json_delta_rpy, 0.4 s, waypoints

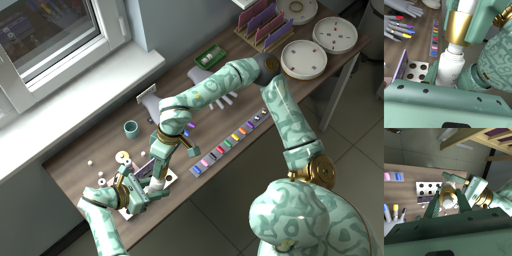R 552 -127 967, 12 39 -91, 10 91 40, 38. L 551 -105 884, -60 -63 -48, -77 61 17, 41. Base. Camera 247 329 2164, 20 -44 -88, -94 -34 -4

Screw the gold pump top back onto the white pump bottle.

{"right": {"position": {"x": 0.0, "y": 3.8, "z": -8.5}, "rotation": {"roll": -0.5, "pitch": 0.4, "yaw": -0.6}, "grip": 0.26}, "left": {"position": {"x": 0.0, "y": 0.8, "z": 0.1}, "rotation": {"roll": -0.1, "pitch": 0.1, "yaw": 0.1}, "grip": 0.28}}
